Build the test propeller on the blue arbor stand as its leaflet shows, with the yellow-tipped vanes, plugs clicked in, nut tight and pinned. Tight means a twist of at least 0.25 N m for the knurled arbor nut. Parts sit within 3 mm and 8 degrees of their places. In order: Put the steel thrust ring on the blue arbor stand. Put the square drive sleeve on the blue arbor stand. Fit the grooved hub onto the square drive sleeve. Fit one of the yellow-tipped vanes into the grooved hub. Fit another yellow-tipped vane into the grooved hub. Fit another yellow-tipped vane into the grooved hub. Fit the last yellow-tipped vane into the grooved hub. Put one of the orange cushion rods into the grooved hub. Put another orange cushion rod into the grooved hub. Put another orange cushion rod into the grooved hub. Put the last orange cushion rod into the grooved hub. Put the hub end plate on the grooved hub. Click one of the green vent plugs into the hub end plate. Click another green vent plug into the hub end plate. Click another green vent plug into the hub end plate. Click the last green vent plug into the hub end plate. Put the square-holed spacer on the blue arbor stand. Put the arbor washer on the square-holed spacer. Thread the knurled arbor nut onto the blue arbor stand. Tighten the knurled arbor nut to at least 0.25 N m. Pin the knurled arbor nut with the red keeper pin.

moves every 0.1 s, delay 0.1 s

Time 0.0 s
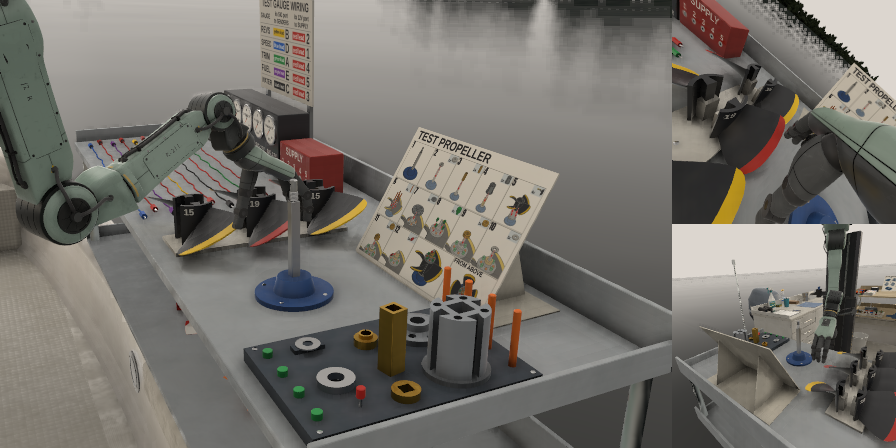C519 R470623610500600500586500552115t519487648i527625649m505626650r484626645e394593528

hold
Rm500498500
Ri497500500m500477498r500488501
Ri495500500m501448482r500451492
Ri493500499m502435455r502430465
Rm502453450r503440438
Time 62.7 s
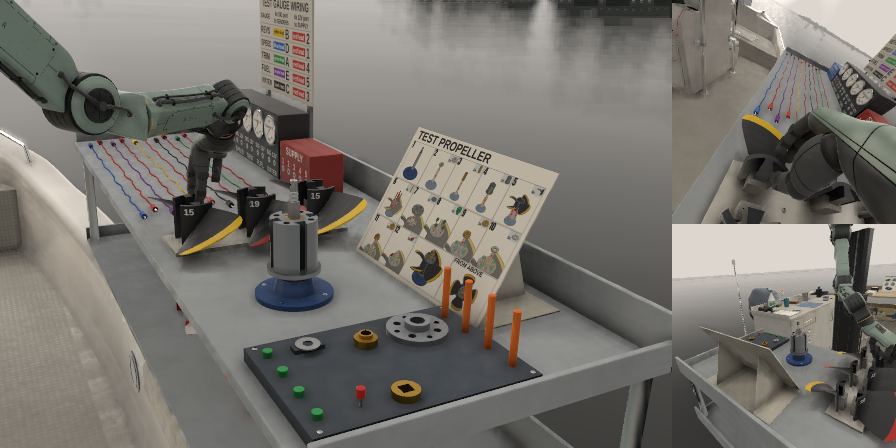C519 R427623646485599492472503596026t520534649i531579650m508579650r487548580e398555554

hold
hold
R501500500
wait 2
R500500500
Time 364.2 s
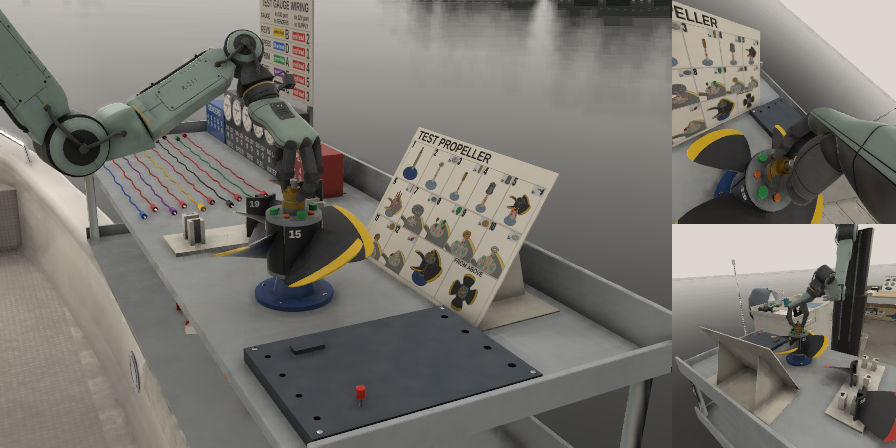C519 R486596570502600500567499426025t516531648i531570649m508579650r486551568e397569541

R499499499500500500500
hold
hold
hold
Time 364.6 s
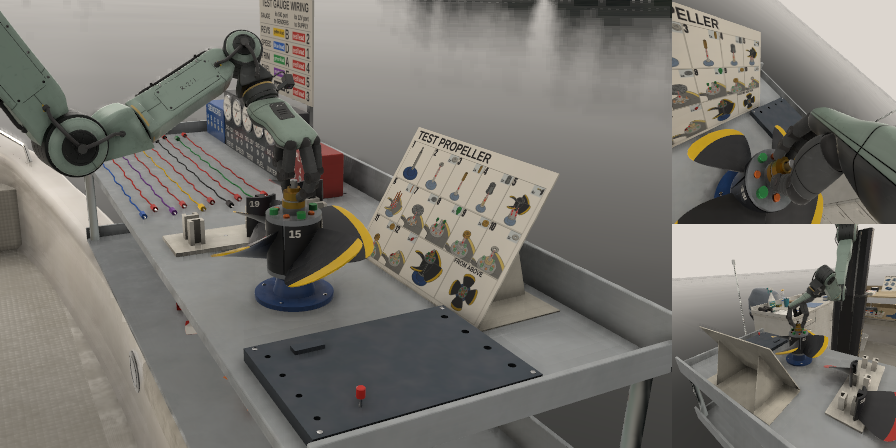C519 R487596570503600500567498426025t518531648i531570649m508579650r486551568e397569541

R500500500500500500500
hold
Rt510540484i496485494m499473486
hold
Rt509539486i497486494m497475488
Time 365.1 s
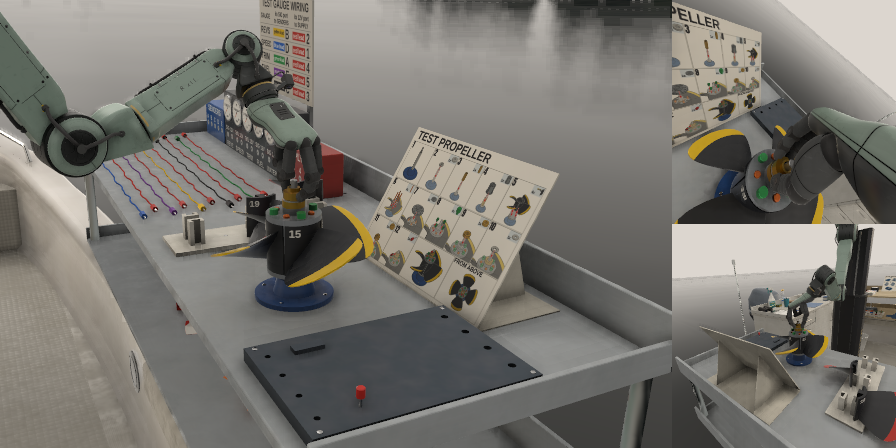C519 R487596570503600500568498426025t518531648i531570649m509579650r486551568e397569541

R499499500t504520495i499493497m495486494
Rt500501500i501500500m497500500
Rt500499500i500501500
Ri500501500m500501500
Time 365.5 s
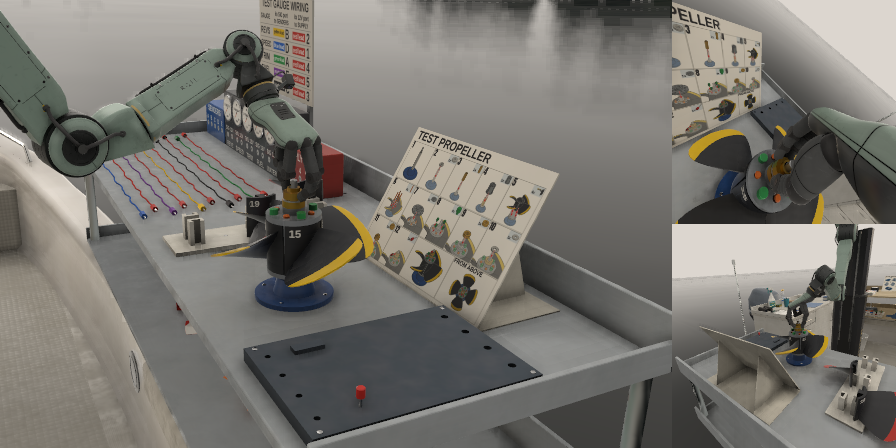C519 R487596570503600500568498427027t517529648i531570649m510580650r486551568e397569541

Rt501500500i500501500
Rt501500500i500501500m500501500
Rt501496500i500506500m500504500r500499501
Rt501494499i500515500m499509499r500498506
Rt501494500i500519500r500497508
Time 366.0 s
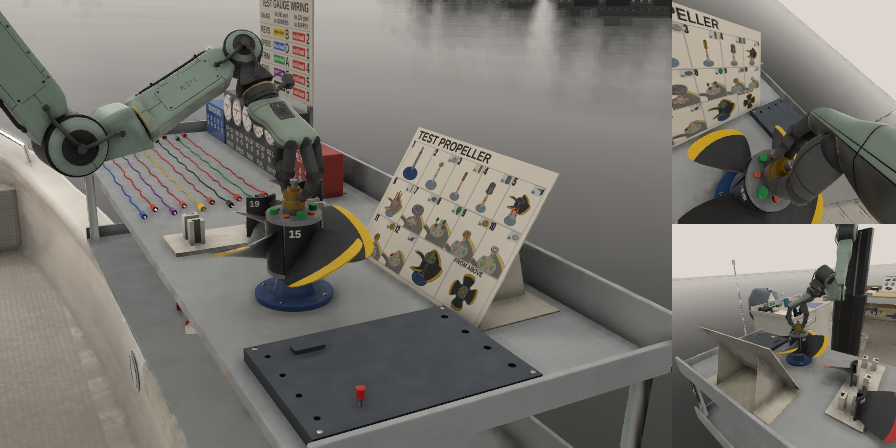C519 R487596570503600500567498426032t518527648i531574649m510583650r486551568e397569541

Rt501498500i499511500m499504500r500498508
Rt501501500i499503500m499499500r500499506
Rt500502500i500498500r500500504
hold
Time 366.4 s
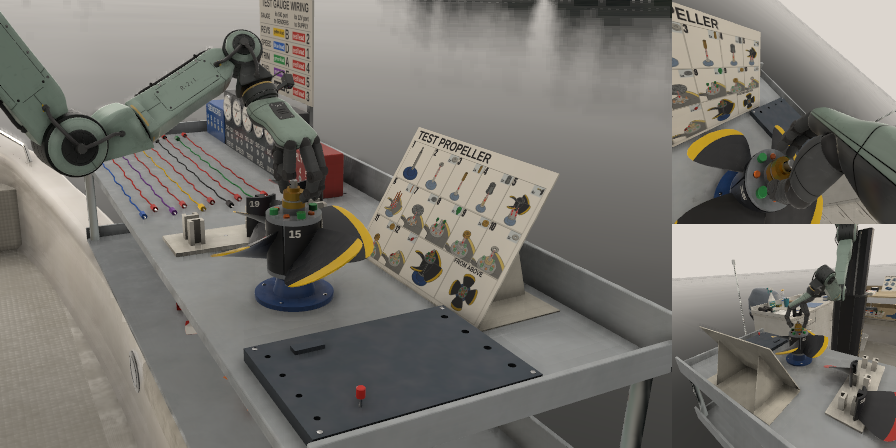C519 R486596570503600500567498426048t519522648i531590649m509589650r487548577e397569541

hold
R497500498500501502500
R495499497500498503500
R496499498500482502500
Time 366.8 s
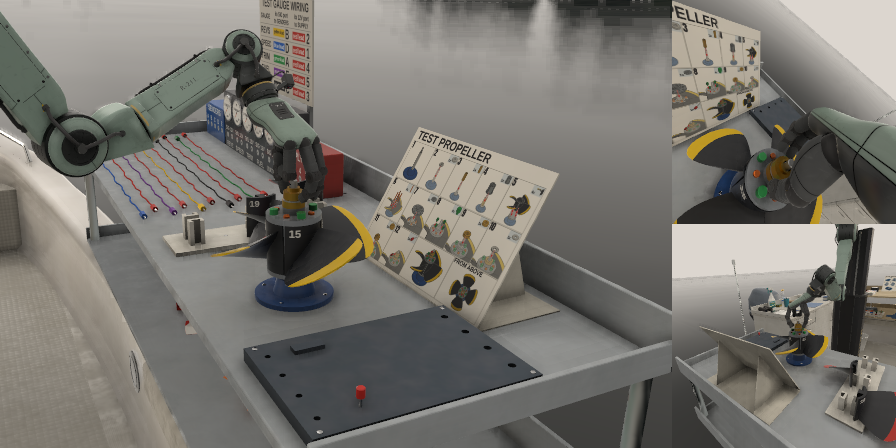C519 R486596570502600500567499426046t519524648i531588649m508588649r487548579e397569541

R498500499500465501500
R499500500500458500500
R500499500500458500500
R500500500501460500500
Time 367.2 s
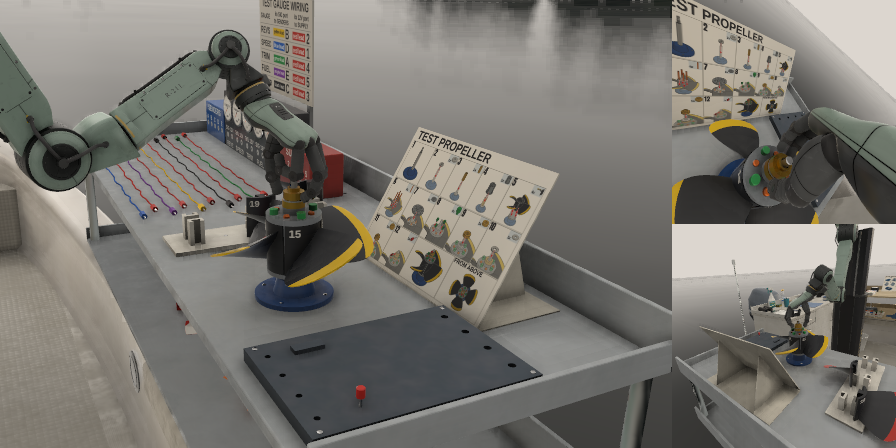C519 R485596570499600500592501461046t519524648i531588649m508588649r487548579e391574534

R500500501501461499500
R500500501501462499500
R500500500501463500500
R500499499501463500500
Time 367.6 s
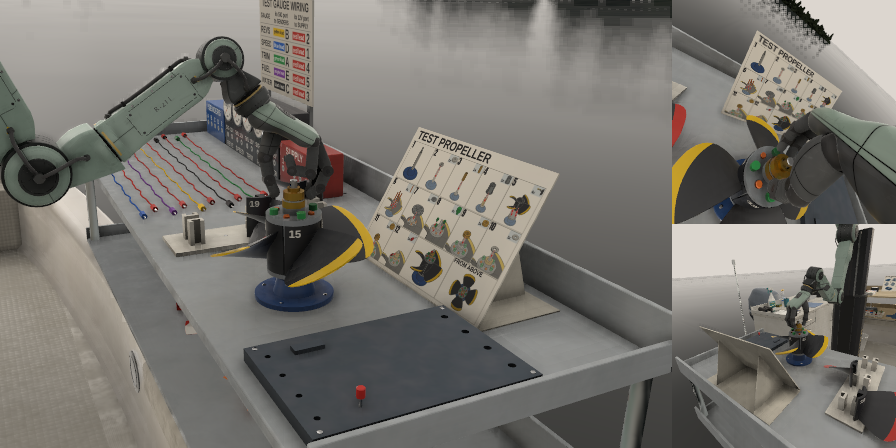C519 R484596570499600499598501519046t519524648i531588649m508588649r487548579e387577526

R500499500501462500500
R500499500501462500500
R500500500501463501500
R500500500501462501500
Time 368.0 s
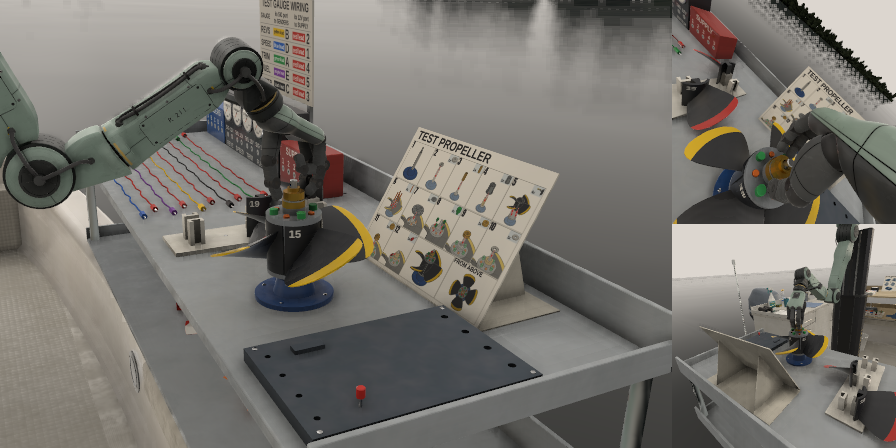C519 R484596570500600499572501570046t519524648i531588649m508588649r487548579e392576522

R500500499501459501500
R500500499501457501500
R500499499501457501500
R500499499501460501500
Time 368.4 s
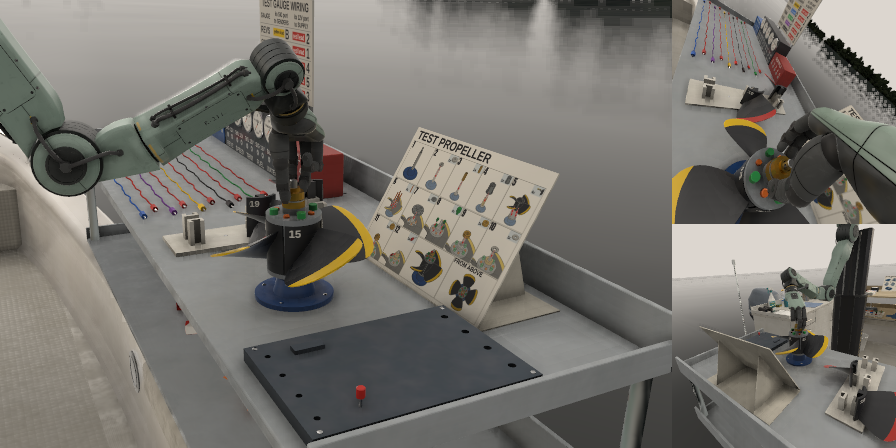C519 R484596570500600499518501598046t519524648i531588649m508588649r487548579e405570521

R500499500501476501500
hold
R499499499500499500500
hold
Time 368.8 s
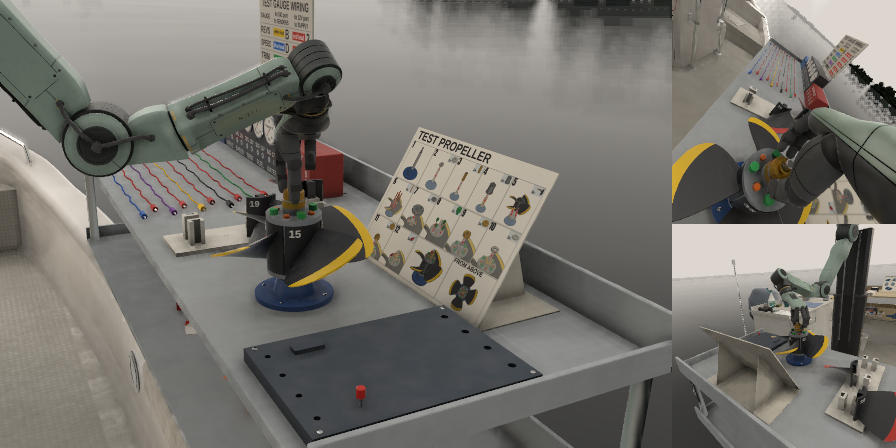C519 R484596570499600500481499598046t519524648i531588649m508588649r487548579e414563523

hold
hold
hold
R500501501
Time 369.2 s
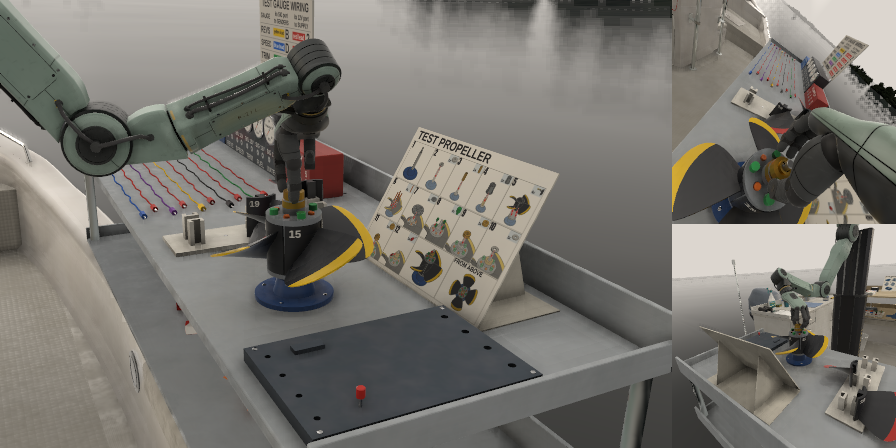C519 R484596569500600500481500598046t519524648i531588649m508588649r487548579e415563523

hold
R501500500
hold
hold
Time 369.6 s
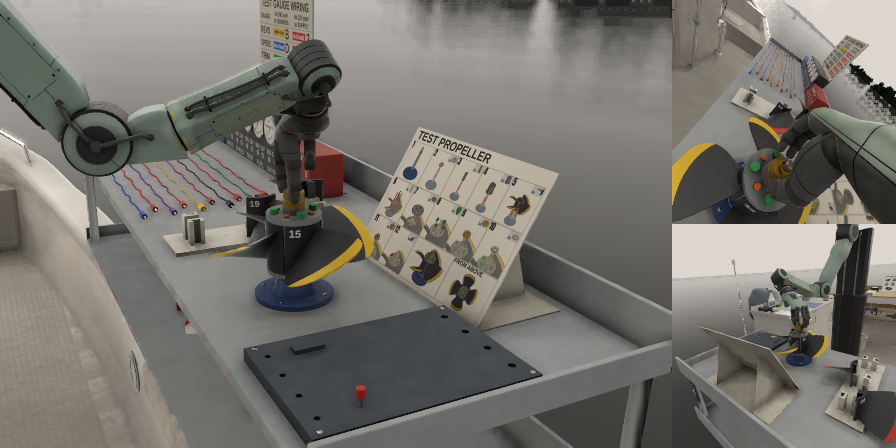C519 R484596570500600500481500598046t519524648i531588649m508588649r487548579e415563523

Rt500499500i500501500
Rt500503500i500497500m500497500
Rt500504500i500496500m500496500
Rm500496500
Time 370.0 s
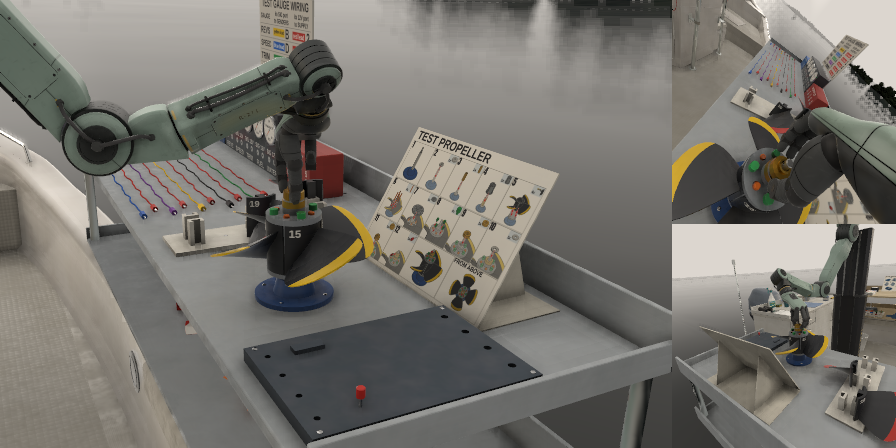C519 R484596570500600500481500598043t519525648i531587649m508587649r487548579e415563523

Rt500503500i500496500m500496500
Rt500498500i500497500m500496500
Ri500496500m500496500
Ri500497500m500496500
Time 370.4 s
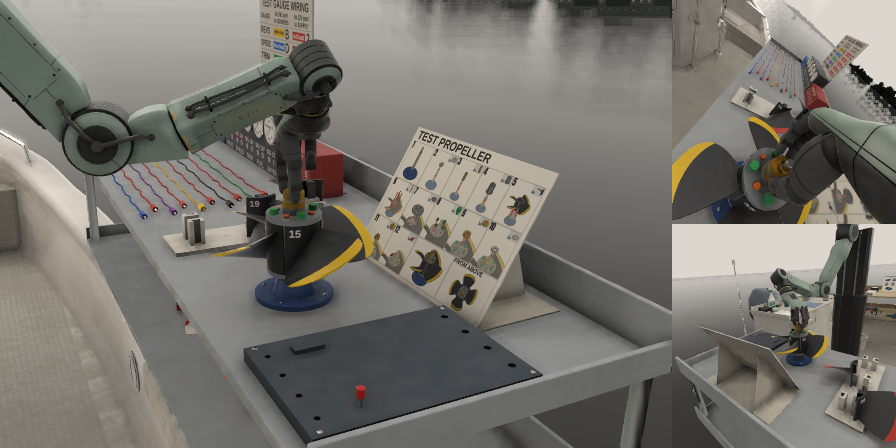C519 R484596570500600500481500598037t519526648i531582649m508581649r487548579e415563523

Ri500497500m500496500
Ri500497500m500501500
Ri500497500m500501500
Ri500497500
Ri500497500
